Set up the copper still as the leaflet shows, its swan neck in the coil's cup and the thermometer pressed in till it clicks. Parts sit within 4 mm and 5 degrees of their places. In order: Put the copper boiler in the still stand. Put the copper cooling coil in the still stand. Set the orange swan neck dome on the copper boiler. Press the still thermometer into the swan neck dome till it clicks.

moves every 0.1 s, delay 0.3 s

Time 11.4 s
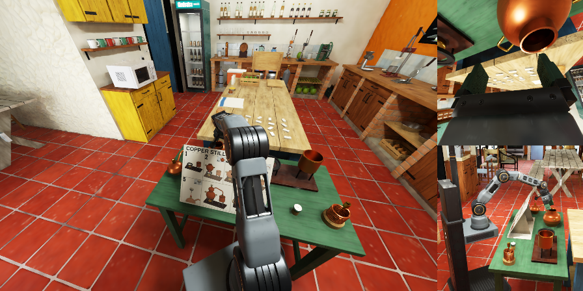C539 R512633422518591536411500545094e517561324

R495504505
R489508511500499500500
R483513517
R481517518500498500500
R487521513
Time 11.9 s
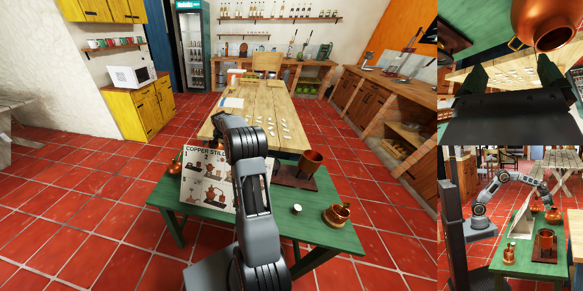C539 R510634424518591536411500545094e517562325

R496522507
R501518503
R501515502
R500508501
R500503500
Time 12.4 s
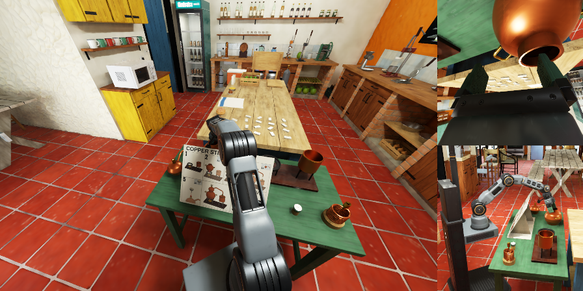C539 R504644430517591537410500543094e513570333

hold
R500500500500500500460
R500500500500500500460
R500500500500500500460
hold
R500500500500500500460
R501500500500500500460
R501500500500500500460
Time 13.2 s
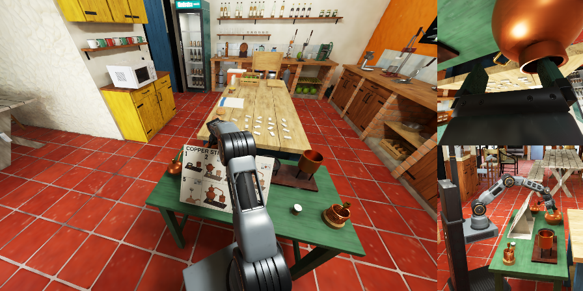C539 R505647430517591537410500543093e513572334

R500500500500500500460
R500500500500500500460
R500500500500500500460
R501500500500500500461
hold
